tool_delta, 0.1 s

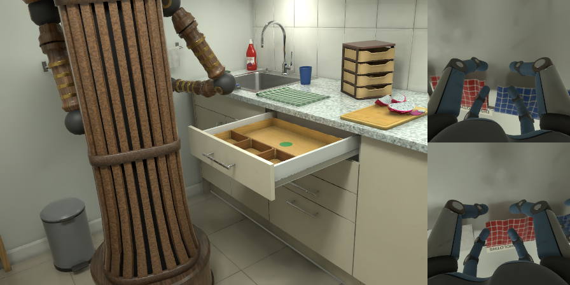R -466 438 2235, -68 10 73, -56 -71 -42, 71, tips 0 -45 179, 46 0 179, 0 46 179, -46 0 179. L -701 434 2127, -36 16 92, -60 72 -36, 72, tips 0 46 179, 46 0 179, 0 -46 179, -46 0 179. Base. Camera 1413, -3 35 93, 100 8 0

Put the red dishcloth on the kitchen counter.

R496498510493493499501t500500500i500500500m500500500r499500500 L504495509508492502499t500500500i500500500m500500500r500500500 B500500500
